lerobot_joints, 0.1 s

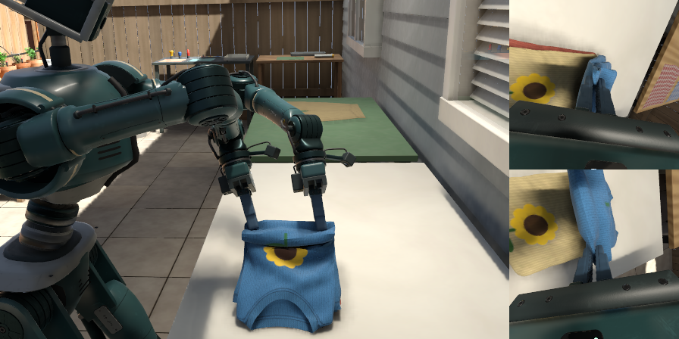R joints 105 -6 -113 96 -90 95 -86, 397 0 951, 29 -46 -84, 1 -88 48, 7. L joints 90 26 -98 86 -83 52 60, 537 -1 950, 16 -48 -86, 1 -87 48, 7. Torso joints 403. Base. Camera 506 -1013 1387, -10 95 -30, 100 9 -3
{"right_j1.pos": 104.9, "right_j2.pos": -6.0, "right_j3.pos": -112.8, "right_j4.pos": 96.5, "right_j5.pos": -90.3, "right_j6.pos": 94.7, "right_j7.pos": -85.8, "right_grip.pos": 7, "left_j1.pos": 89.6, "left_j2.pos": 25.8, "left_j3.pos": -98.2, "left_j4.pos": 85.8, "left_j5.pos": -82.7, "left_j6.pos": 52.1, "left_j7.pos": 60.1, "left_grip.pos": 7, "t1.pos": 403.0, "forward.pos": 0.0, "left.pos": 0.0, "turn_left.pos": 0.0}

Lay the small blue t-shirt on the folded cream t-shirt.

{"right_j1.pos": 103.8, "right_j2.pos": -8.1, "right_j3.pos": -113.2, "right_j4.pos": 94.4, "right_j5.pos": -90.7, "right_j6.pos": 94.6, "right_j7.pos": -85.6, "right_grip.pos": 4, "left_j1.pos": 88.4, "left_j2.pos": 27.5, "left_j3.pos": -98.0, "left_j4.pos": 86.1, "left_j5.pos": -82.1, "left_j6.pos": 51.6, "left_j7.pos": 58.1, "left_grip.pos": 3, "t1.pos": 403.1, "forward.pos": 0.0, "left.pos": 0.0, "turn_left.pos": 0.0}
